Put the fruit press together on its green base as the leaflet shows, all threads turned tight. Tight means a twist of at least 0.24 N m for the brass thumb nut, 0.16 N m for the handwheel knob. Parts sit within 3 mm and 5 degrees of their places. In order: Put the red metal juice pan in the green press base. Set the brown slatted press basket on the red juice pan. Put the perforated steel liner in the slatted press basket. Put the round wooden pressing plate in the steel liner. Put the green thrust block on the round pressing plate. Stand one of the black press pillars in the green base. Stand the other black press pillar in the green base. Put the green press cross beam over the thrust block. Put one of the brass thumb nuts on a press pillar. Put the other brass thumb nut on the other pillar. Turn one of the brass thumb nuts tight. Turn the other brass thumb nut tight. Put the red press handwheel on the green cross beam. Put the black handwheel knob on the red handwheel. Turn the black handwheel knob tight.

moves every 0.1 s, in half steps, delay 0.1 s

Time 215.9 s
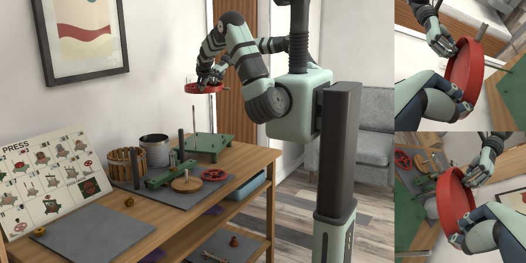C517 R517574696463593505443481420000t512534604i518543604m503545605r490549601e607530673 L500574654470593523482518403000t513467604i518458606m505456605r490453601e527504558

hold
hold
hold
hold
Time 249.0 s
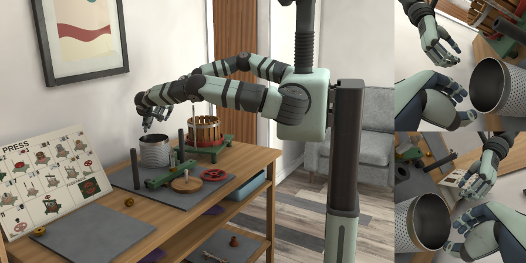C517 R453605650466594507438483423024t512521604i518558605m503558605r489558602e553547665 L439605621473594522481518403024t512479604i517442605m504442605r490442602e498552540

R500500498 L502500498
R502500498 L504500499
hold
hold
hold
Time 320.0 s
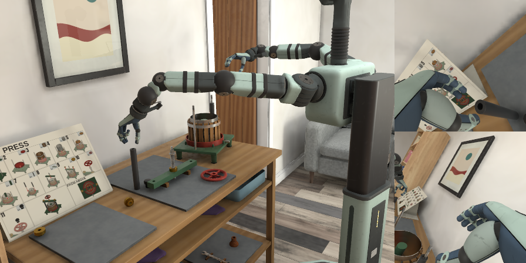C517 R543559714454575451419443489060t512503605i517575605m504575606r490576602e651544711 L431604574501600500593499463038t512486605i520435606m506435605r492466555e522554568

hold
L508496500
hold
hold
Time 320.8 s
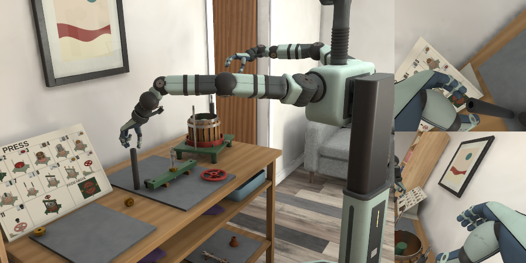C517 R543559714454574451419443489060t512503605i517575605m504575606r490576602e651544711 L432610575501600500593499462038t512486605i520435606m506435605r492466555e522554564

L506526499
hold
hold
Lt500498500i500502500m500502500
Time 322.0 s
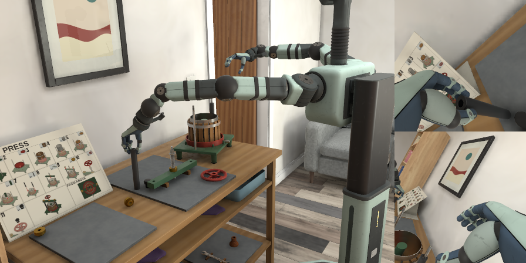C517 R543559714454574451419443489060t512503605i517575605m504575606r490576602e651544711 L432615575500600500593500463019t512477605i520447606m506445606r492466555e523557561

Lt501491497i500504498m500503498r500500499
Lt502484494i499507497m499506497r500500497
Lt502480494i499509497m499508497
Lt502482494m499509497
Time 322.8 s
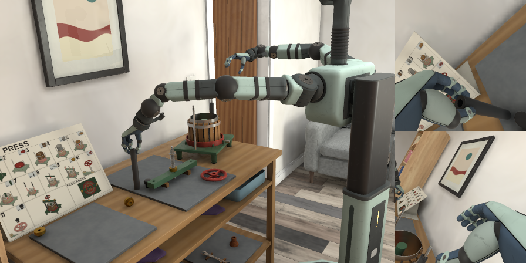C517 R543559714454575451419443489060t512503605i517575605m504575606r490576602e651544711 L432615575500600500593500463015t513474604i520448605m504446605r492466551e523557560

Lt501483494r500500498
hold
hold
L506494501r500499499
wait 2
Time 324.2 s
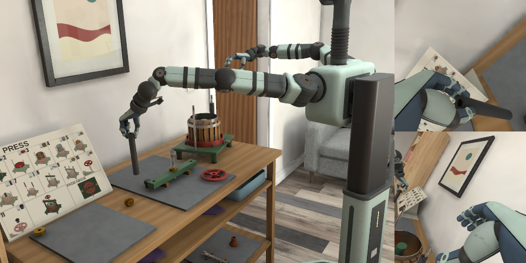C517 R543559714454574451419443489060t512503605i517575605m504575606r490576602e651544711 L432596575500600501590500457015t513474604i520448605m504446605r492464547e522551568

L519394520498514500500
L529400528500516500500
L540408538500516500500
L550414550500518500500
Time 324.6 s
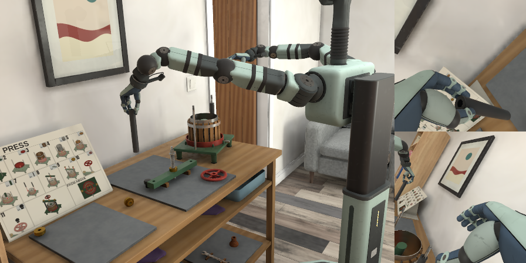C517 R543560714454575451419443489060t512503605i517575605m504575606r490576602e651544711 L436574580500600500585500448015t511475604i520449605m506446605r492464546e523544576

L554424557500520498500
L557430564500520498500
L557432564500520500500t502483494
L557434564500520500500
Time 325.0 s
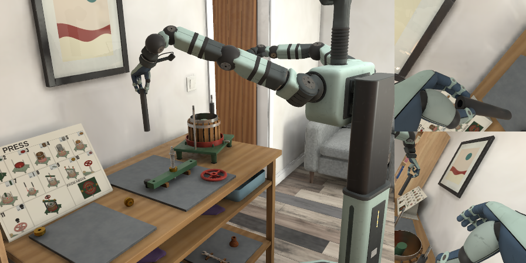C517 R543559714454574451419443489060t512503605i517575605m504575606r490576602e651544711 L446558593500600500577500436015t511475604i520449605m506446605r492464546e527533581

L561438565500522498500
L565442567500522498500
L566450572500522500500e526468525
L569460578500524500500e523472527
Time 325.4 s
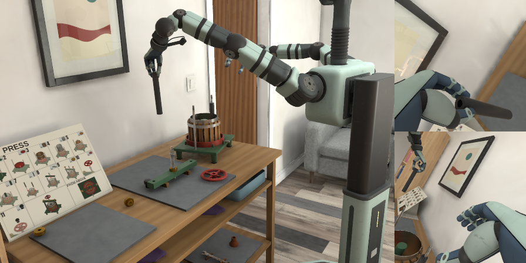C517 R543559714454575451419443489060t512503605i517575605m504575606r490576602e651544711 L458545607500600500566500425015t511475604i520449605m506446605r492464546e534523584

L569474578500526498500e522474512
L570484581500526498500e523472486
L571492579500526500500t503483494m499509496e519476465
L573498579502526500500e510486467
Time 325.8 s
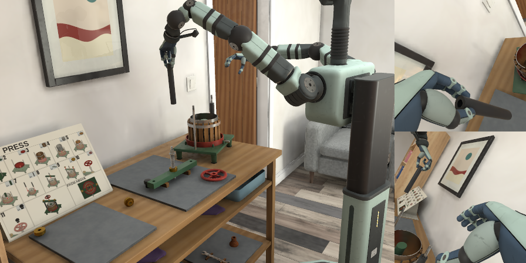C517 R543560714454574451419443489060t512503605i517575605m504575606r490576602e651544711 L472540624500600500550500413015t512475604i520449605m506446605r492464546e539516585

L573504579502528500500
L570508581502530500500
L562514573500534498500
L543520551500534498500
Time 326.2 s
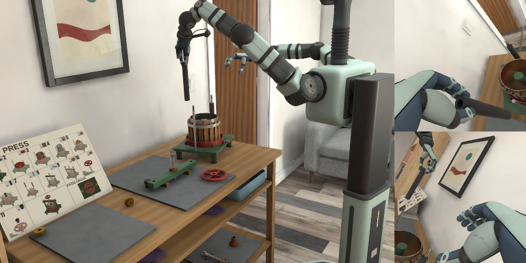C517 R543559714454575451419443489060t512503605i517575605m504575606r490576602e651544711 L487542641499600500530500405015t513475604i520449605m505446605r492464546e541514579

L527518528500528500500
L513508507500514500500
hold
hold
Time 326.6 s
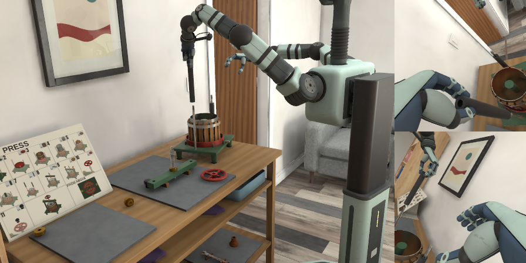C517 R543560714454574451419443489060t512503605i517575605m504575606r490576602e651544711 L491545647500600499514499401015t513475604i520449605m505446605r492464546e540515581

hold
hold
hold
L502500500
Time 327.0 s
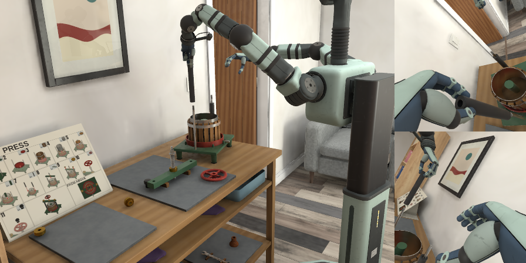C517 R543559714454574451419443489060t512503605i517575605m504575606r490576602e651544711 L491545646500600500514500401015t513475604i520449605m505446605r492464546e540515581

hold
hold
hold
hold
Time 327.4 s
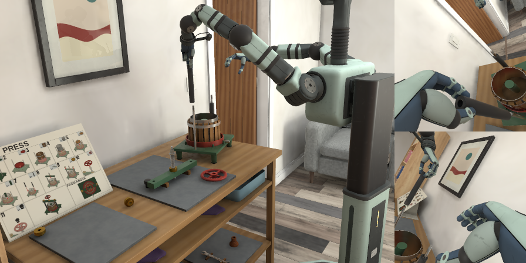C517 R543560714454575451419443489060t512503605i517575605m504575606r490576602e651544711 L491545646500600500514500401015t513475604i520449605m505446605r492464546e540516581

L509510504
L513520507
L510514502502500500500
L506502499
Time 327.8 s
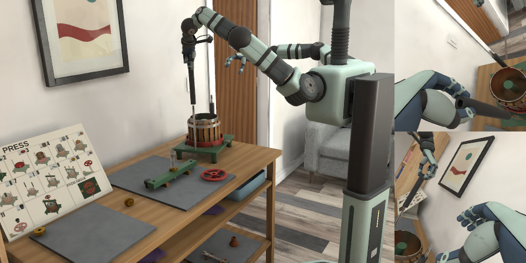C517 R543559714454574451419443489060t512503605i517575605m504575606r490576602e651544711 L492548647500600499514499401015t513475604i520449605m505446605r492464546e538517579

hold
hold
hold
hold
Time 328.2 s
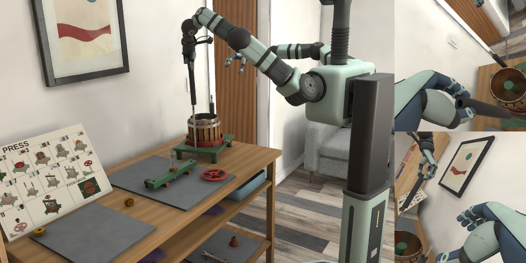C517 R543559714454575451419443489060t512503605i517575605m504575606r490576602e651544711 L492548647500600500514500401015t513475604i520449605m505446605r492464546e538517578

L504498499
L505498497
hold
hold
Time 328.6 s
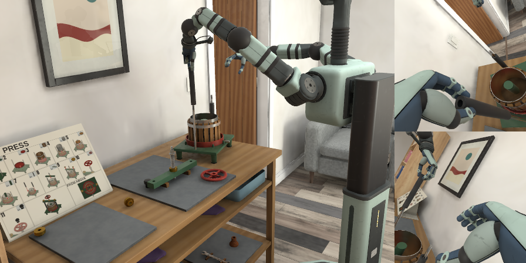C517 R543560714454574451419443489060t512503605i517575605m504575606r490576602e651544711 L492548647500600500514500401015t513475604i520449605m505446605r492464546e538518578

hold
L504500499
L504502499500502500500
L505502497500516500500
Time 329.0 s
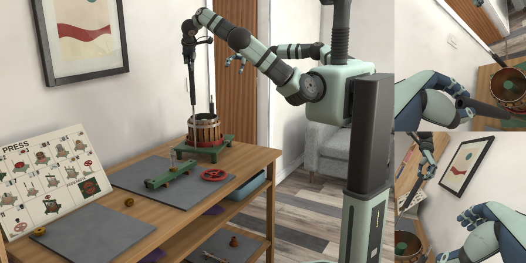C517 R543559714454574451419443489060t512503605i517575605m504575606r490576602e651544711 L492549647500600500514500401015t513475604i520449605m505446605r492464546e538518578

L505504497498530500500
L507504497498536500500
L506502499498534500500
L504504499500534500500
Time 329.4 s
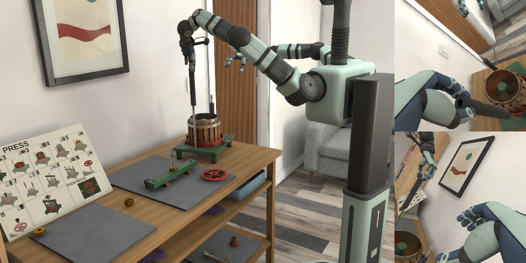C517 R543559714454574451419443489060t512503605i517575605m504575606r490576602e651544711 L492549647500600500493500400015t513475604i520449605m505446605r492464546e538517582

L505504497500534498500
L505504497500530498500
L505502497500524500500
L507500497500514500500
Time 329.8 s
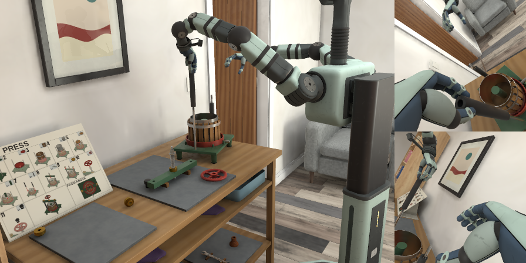C517 R543560714454575451419443489060t512503605i517575605m504575606r490576602e651544711 L492550646500600500470500405015t513475604i520449605m505446605r492464546e539517588

L507498497500506500500
hold
hold
L504508501
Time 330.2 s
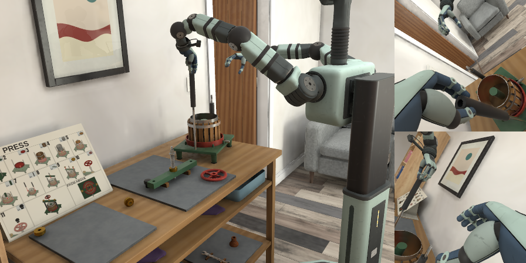C517 R543559714454574451419443489060t512503605i517575605m504575606r490576602e651544711 L492550646500600500466500406015t513475604i520449605m505446605r492464546e539517590

L504518501500498500500
L504516499500488500500
L504506499500478502500
L506500499500474502500e493508484
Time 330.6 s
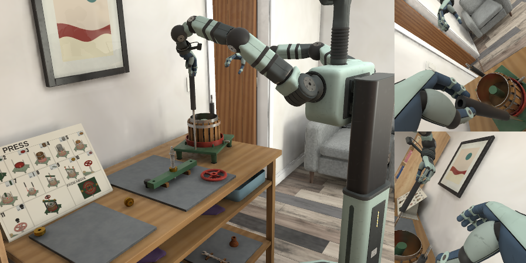C517 R543560714454574451419443489060t512503605i517575605m504575606r490576602e651544711 L492554647501600500471500404015t513475604i520449605m505446605r492464546e538518587

L506498501500470500500
L504500503500458500500
L502500502502444502500
L502500500502442502500
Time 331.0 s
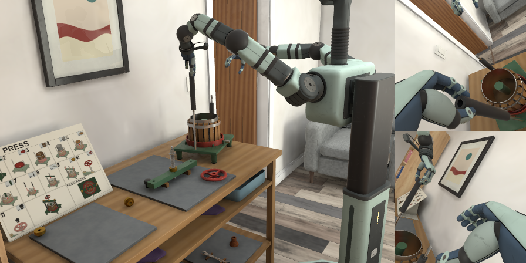C517 R543559714454574451419443489060t512503605i517575605m504575606r490576602e651544711 L492554647500600500499500400015t513475604i520449605m505446605r492464546e536520581

L502502500502448502500
L502504500500468500500t501483494
L504502501500490500500
hold
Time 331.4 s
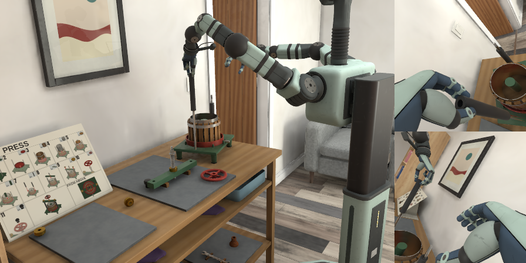C517 R543559714454575451419443489060t512503605i517575605m504575606r490576602e651544711 L491555647501600500529500404015t513475604i520449605m505446605r492464546e535522573

hold
hold
hold
L504524499
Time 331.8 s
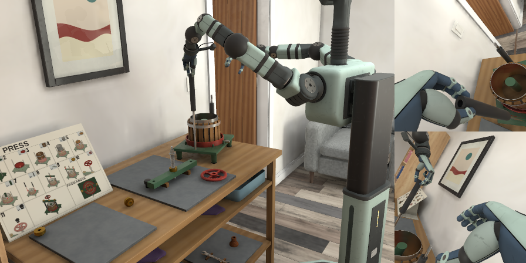C517 R543559714454574451419443489060t512503605i517575605m504575606r490576602e651544711 L492555647500600500529500404015t513475604i520449605m505446605r492464546e534522573

L504552499
L505566497
L505566497502500498500
L505568497
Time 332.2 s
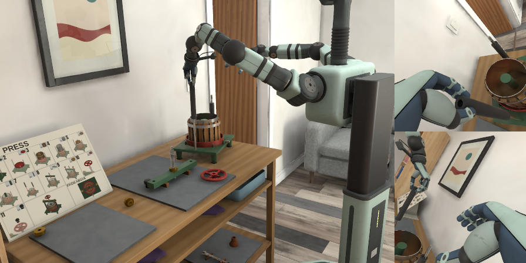C517 R543560714454575451419443489060t512503605i517575605m504575606r490576602e651544711 L492567647500600500529499404015t512475604i520449605m505446605r492464546e532527569

L505566497
L507566497e482542488
L507564497
L505566497
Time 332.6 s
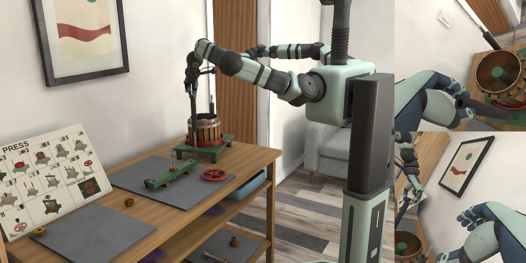C517 R543559714454574451419443489060t512503605i517575605m504575606r490576602e651544711 L492582647501600500529500404015t512475604i520449605m505446605r492464546e528536564

L505568497
L507566495502500498500
L507560495
L507546495
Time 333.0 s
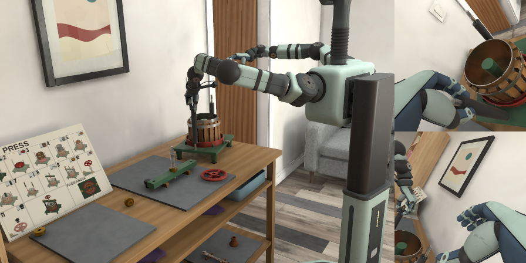C517 R543560714454575451419443489060t512503605i517575605m504575606r490576602e651544711 L492595647501600501529500404015t512475604i520449605m505446605r492464546e526543562

L507530495
L507514495
hold
hold
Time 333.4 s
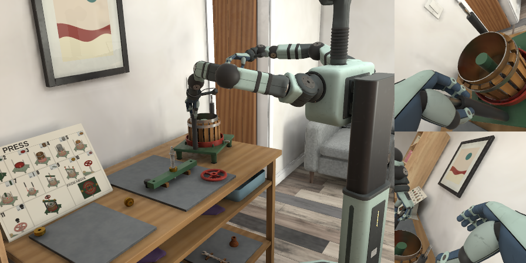C517 R543560714454574451419443489060t512503605i517575605m504575606r490576602e651544711 L492602647501600501529501404015t511474604i520449605m505445605r492464546e525546561

L505500497498500500500t501492498i499504499m500506498
Lt500501500i500501500m500501500
Li500499500m500499500
hold
Lt500501500i500499500m500499500
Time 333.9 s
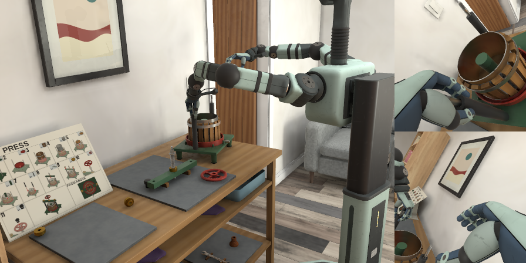C517 R543559714454574451419443489060t512503605i517575605m504575606r490576602e651544711 L492602647501600501529501404018t511475604i520447606m505443605r492464546e525546561

hold
Lt500505500i500495500m500496500
Lt501509500i500489499m500492499r500501504
Lt502509500i500488499m500490499r500501505
Li500493500m500495500r500500505
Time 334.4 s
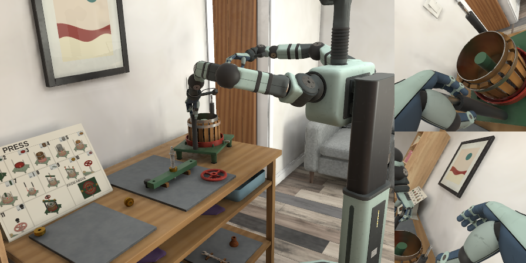C517 R543559714454575451419443489060t512503605i517575605m504575606r490576602e651544711 L492603646502600501529500404031t511482604i520439605m506437605r492464548e525546561

Lt501503501m500500501r500501504
Li500501501r500501504
Li500501500m500502500r500502503
hold
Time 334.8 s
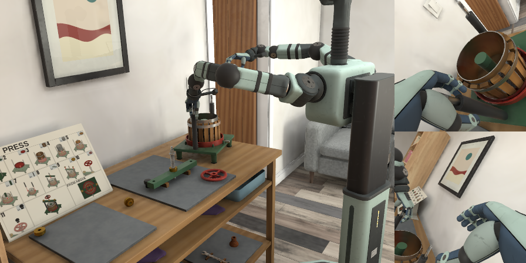C517 R543559714454574451419443489060t512503605i517575605m504575606r490576602e651544711 L492603647502600501529500404039t512486605i520435606m506434605r492466554e525546561

hold
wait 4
R508524481498510498500t500503500i500497500m500497500r500497500 L502472498
R511552461497520493500i500498500m500499500r500496500e542492512 L502448500t500502500i500498500m500498500
R518568450498526491500t501517499i500491500m500495499r500497500 L504430501t500505500i500495500m500495500
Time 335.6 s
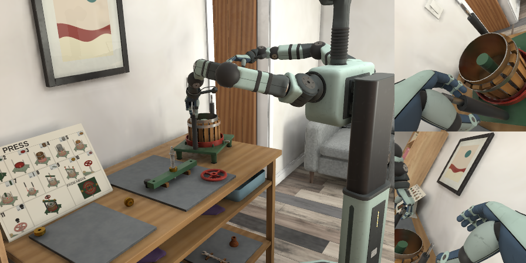C517 R543563712453575453417444493057t512504605i517574605m504574606r490574602e653543711 L492599647502600501529500404038t512486605i520435605m506435605r492466555e525545561

R518574446498530489500t500501500i500498500m500498500 L504422501t500507500i500493500m500494500
R517576444498530489500t500507500i500496500m500496500 L504428501i500495500m500495500
R513580443498530489500t500494500i500503500m500501500 L502442500
R512580445498532489500m500501500 L500468498
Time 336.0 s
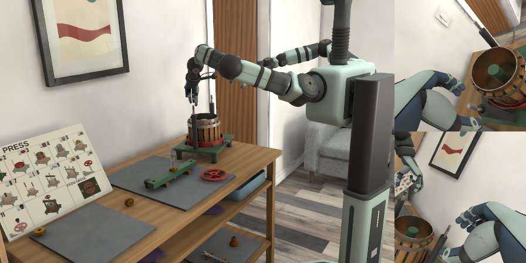C517 R546580700450577462414450513045t513512605i517569606m504570605r490572602e661541713 L492584647502600501529500404051t512492605i520429605m506429605r492466555e527539563

R512578445498532489500
R512568449498528491500t500498500e480514500 L502498498
R511552461497522493500
R508530477499512496500
